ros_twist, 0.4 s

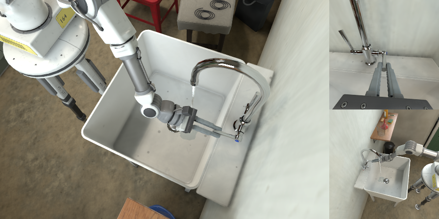R 751 -74 920, 90 14 -41, 10 -99 -12, 12. Camera 731 -314 1657, -22 31 -93, 90 43 -8

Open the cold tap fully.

twist: {linear: {x: 0.000, y: 0.000, z: -0.009}, angular: {x: 0.00, y: -0.01, z: 0.01}}
gripper: {position: 0.000}
